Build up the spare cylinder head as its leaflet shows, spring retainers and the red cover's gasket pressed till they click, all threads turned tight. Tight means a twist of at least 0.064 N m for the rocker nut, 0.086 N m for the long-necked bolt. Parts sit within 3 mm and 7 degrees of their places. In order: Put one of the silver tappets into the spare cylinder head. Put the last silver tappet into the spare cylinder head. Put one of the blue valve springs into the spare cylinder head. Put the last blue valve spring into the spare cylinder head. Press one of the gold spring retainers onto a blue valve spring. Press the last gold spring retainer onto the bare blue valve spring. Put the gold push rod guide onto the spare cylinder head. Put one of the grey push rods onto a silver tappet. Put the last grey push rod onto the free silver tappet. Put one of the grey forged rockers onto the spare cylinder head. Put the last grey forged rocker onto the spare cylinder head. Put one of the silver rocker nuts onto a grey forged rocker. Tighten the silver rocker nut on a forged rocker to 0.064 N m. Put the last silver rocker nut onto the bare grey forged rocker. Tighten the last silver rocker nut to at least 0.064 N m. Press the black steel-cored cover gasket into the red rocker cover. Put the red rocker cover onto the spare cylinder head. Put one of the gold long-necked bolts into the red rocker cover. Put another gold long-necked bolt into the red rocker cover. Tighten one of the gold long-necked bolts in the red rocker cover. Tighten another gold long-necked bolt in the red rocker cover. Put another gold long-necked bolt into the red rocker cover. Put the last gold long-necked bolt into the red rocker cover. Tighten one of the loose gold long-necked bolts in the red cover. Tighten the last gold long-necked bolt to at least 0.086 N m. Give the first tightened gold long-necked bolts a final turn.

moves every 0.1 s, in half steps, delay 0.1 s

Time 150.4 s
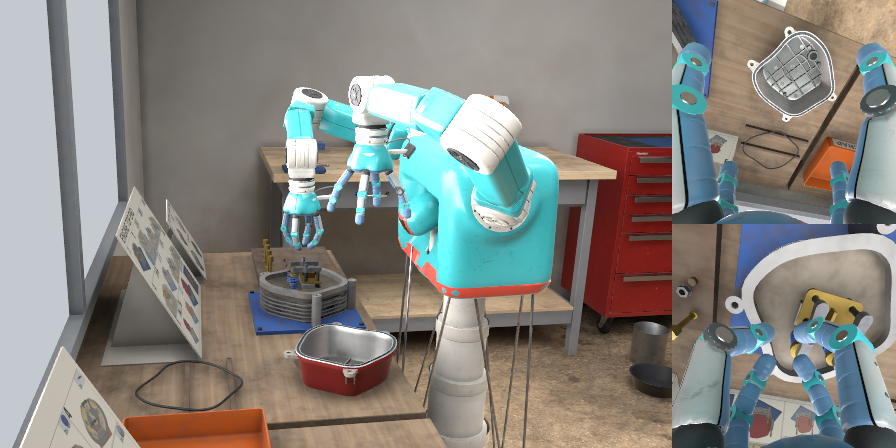C515 R483621664501600499474499403025t500481623i520500623m500520623r481500623e484551734 L519579583500600500597500475126t500573623i573500623m500427623r427500623e557534522

R492522561500466500500e509510555
R491524559500464500500e510512551
R489526561500464500500e512516553
R491526562500466500500e515516553
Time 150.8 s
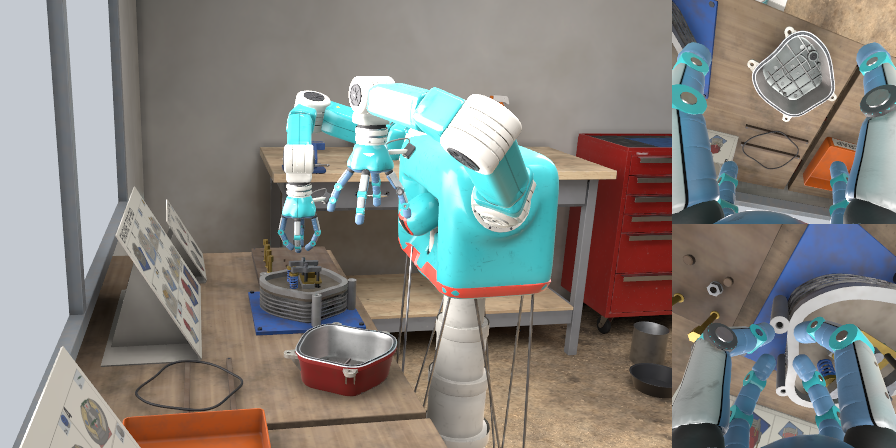C515 R481627677501600499501499400025t500481623i520500623m500520623r481500623e486554746 L519579583500600500597500475126t500573623i573500623m500427623r427500623e557534522

R491524562500466500500
R492524561500464500500
R491524559500464500500
R491524559499466501500
